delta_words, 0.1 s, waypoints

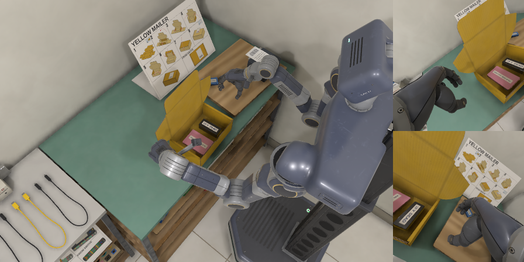R 139 1128 902, -12 99 -8, -80 -5 60, 64, tips 15 7 124, 24 86 126, 6 86 125, -10 40 66, -22 39 59. L -99 1076 566, 12 98 17, 62 6 -78, 36, tips 15 -21 124, 23 -72 125, 6 -72 125, -10 -40 66, -22 -40 59. Base. Camera 2039, 0 85 53, 100 0 0

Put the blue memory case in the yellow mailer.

R left 42 down 1 away 83 tipnear 2 cw 27 tipleft 1 open 1t500499500i500500500m500500500r500500500l501500499 L right 0 tipaway 0 close 1t500499500i500501500m500501500r500500499l500500500 B500500500
